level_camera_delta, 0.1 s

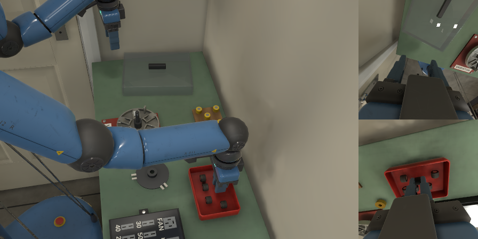R 137 865 502, 0 100 0, 19 0 -98, 14. L -190 746 961, 0 100 0, 33 0 -94, 60. Base. Camera 908, 3 76 64, 100 -3 0

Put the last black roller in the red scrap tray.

R500511500500499499515 L500500500 B500500500
